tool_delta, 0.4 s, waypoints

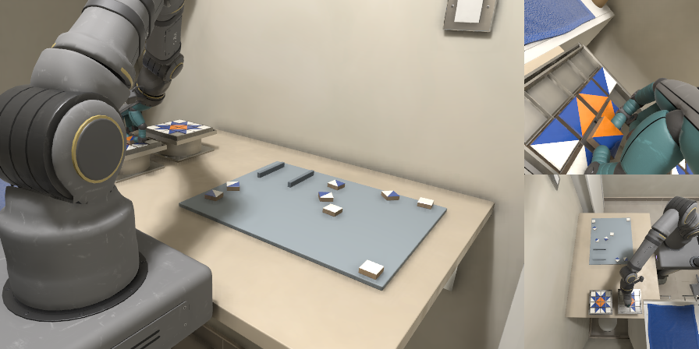R -282 283 903, 0 100 0, -78 0 62, 12, tips 15 22 90, 15 56 92, 5 37 53. Base. Camera 346, 1 36 93, 100 -3 0

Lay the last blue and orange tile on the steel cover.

R500500501500500500503t499497500i500503500m500500500 B500500500
